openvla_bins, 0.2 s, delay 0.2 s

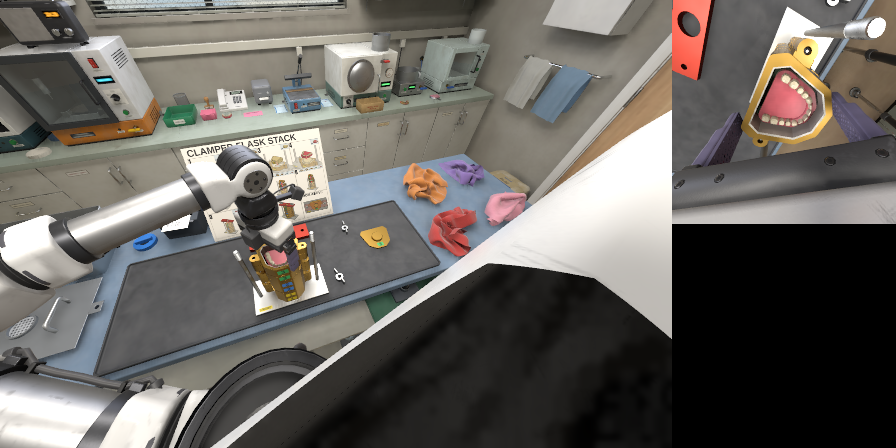R -139 69 512, 1 67 75, 85 39 -36, 99. Base. Camera 610, 0 -66 -75

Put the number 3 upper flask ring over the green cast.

128 128 128 128 128 128 254 128 128 128
